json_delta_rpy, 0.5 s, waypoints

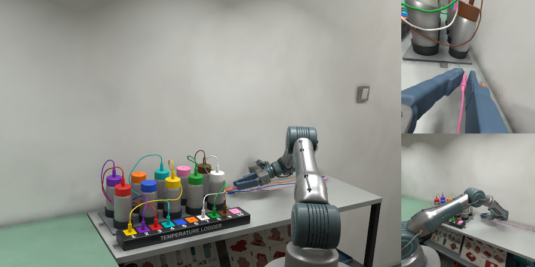R 644 -338 57, 56 73 -39, 81 -59 5, 11. Base. Camera -544 979 691, 72 -66 -22, -67 -74 3

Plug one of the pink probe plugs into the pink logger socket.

{"arm": {"position": {"x": -68.4, "y": -1.2, "z": 176.5}, "rotation": {"roll": -19.1, "pitch": 10.8, "yaw": 5.2}, "grip": 0.00}, "base": {"forward": -0.1, "left": 0.1, "turn_left": 0.0}}
